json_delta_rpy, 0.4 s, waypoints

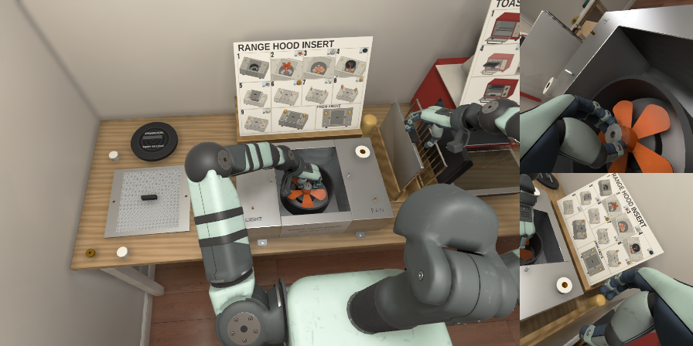R 461 -273 318, 1 0 -100, 90 43 1, 48, tips 12 9 105, 20 69 106, 5 70 105, -8 34 55. L 459 -11 75, -1 0 -100, -8 100 0, 21, tips 14 -24 104, 20 -58 105, 5 -57 105, -8 -34 48. Base. Camera 22 194 975, 48 -5 -87, -9 -100 1

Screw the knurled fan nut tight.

{"right": {"position": {"x": -0.5, "y": -0.6, "z": 0.0}, "grip": 0.60, "thumb": {"thumb_x": 0.1, "thumb_y": 0.1, "thumb_z": 0.0}, "index": {"index_x": 0.0, "index_y": 0.1, "index_z": 0.0}, "middle": {"middle_x": 0.0, "middle_y": -0.5, "middle_z": 0.0}, "ring": {"ring_x": 0.0, "ring_y": 0.0, "ring_z": 0.1}}, "left": {"position": {"x": 1.7, "y": -0.7, "z": -0.4}, "rotation": {"roll": -0.2, "pitch": -0.4, "yaw": -50.5}, "grip": 0.08, "thumb": {"thumb_x": -1.1, "thumb_y": -12.5, "thumb_z": -3.6}, "index": {"index_x": -1.0, "index_y": 6.8, "index_z": -1.7}, "middle": {"middle_x": 0.0, "middle_y": 7.6, "middle_z": -2.9}, "ring": {"ring_x": 0.0, "ring_y": -0.4, "ring_z": -0.5}}, "base": {"forward": 0.1, "left": 0.1, "turn_left": 0.0}}
